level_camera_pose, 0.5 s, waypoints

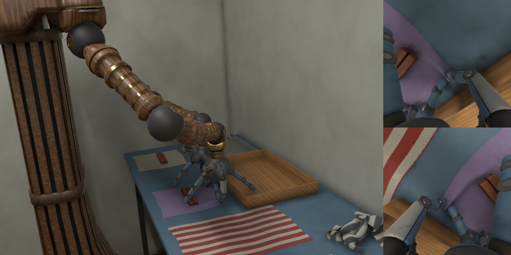R 59 707 1472, 0 100 0, -25 0 97, 10, tips 0 -14 179, 146 0 158, 1 16 179, -146 0 158. L 10 707 1646, 0 100 0, -25 0 97, 9, tips 0 14 178, 145 0 158, 0 -15 179, -146 0 158. Base. Camera 725, -2 26 97, 100 8 0
R515677618500600500475500597010t500500500i500500500m500500500r500500500 L503677662500600500475500597009t500500500i500500500m500500500r500500500 B500500500

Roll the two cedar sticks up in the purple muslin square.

R514677620500600500474500597000t500507500m500492500r501500501 L503677660500600500475500597000t500492500m500508500
